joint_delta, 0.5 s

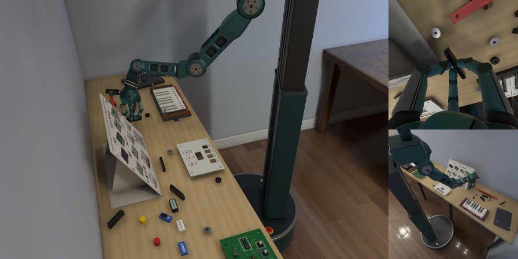R joints -1 34 62 33 -72 122, 606 62 85, 1 0 -100, -58 -82 0, 10, tips 0 -11 151, 15 8 152, -9 5 150. Torso joints 756. Base. Camera 185 1385 954, 8 -81 -58, -100 -8 -3

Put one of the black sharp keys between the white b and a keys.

R575551523556182202490t500505498i490494495m507496496
